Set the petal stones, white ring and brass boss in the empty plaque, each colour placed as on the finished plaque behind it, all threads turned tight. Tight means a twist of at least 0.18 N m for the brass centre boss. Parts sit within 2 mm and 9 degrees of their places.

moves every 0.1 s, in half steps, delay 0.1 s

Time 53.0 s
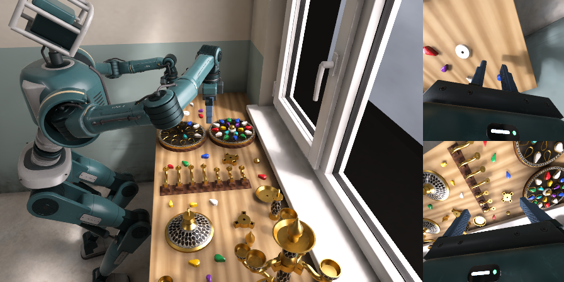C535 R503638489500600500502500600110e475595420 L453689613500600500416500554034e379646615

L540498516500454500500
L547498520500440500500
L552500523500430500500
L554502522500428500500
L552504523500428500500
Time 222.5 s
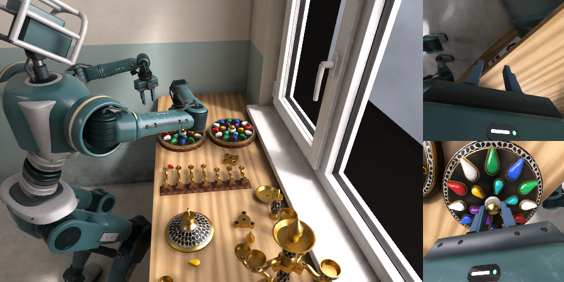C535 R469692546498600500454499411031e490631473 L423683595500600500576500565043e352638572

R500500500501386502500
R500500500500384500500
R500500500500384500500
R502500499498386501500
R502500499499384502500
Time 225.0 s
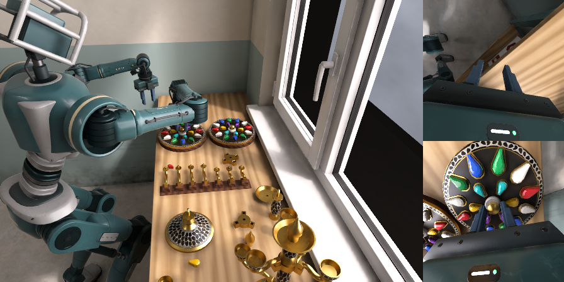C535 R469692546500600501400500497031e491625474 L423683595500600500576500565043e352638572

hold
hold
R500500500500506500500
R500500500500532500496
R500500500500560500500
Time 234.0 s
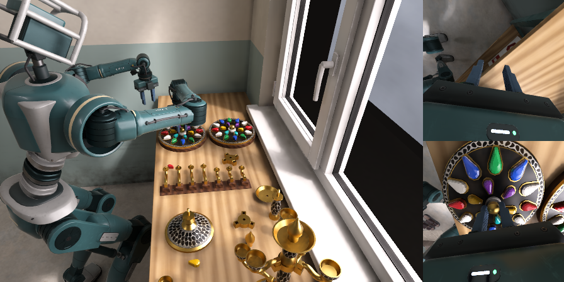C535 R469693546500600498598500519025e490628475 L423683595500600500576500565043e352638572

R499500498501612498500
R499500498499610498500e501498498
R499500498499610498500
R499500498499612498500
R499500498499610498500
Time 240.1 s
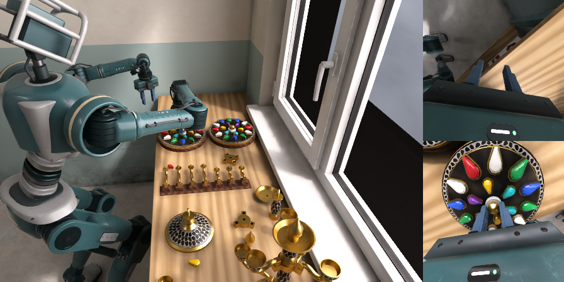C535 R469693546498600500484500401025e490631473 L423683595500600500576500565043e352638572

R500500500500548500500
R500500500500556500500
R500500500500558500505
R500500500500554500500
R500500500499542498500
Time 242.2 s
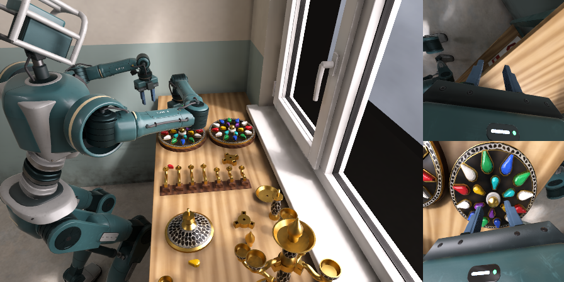C535 R469681546499600502425500434056e491626473 L423683595500600500576500565043e352638572

R500438500
R500456500
R500474500
R500486500
R500494500
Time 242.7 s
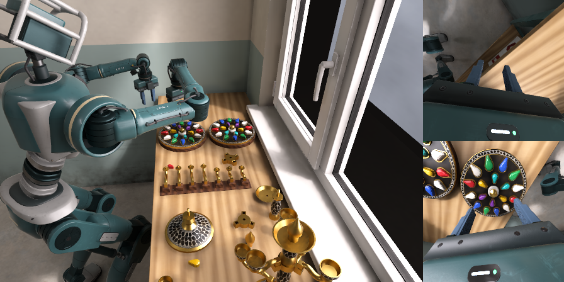C535 R469668546499600502425500434085e492621473 L423683595500600500576500565043e352638572

hold
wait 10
R500498500
hold
hold
hold
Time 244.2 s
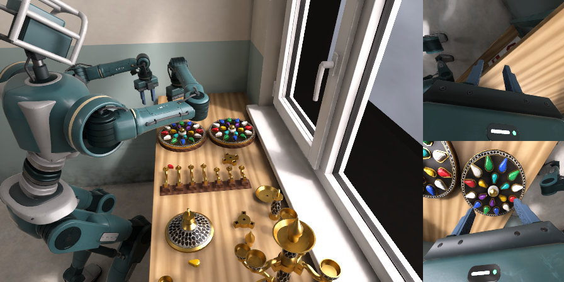C535 R469668546499600502425500434085e492621473 L423683595500600500576500565043e352638572

done
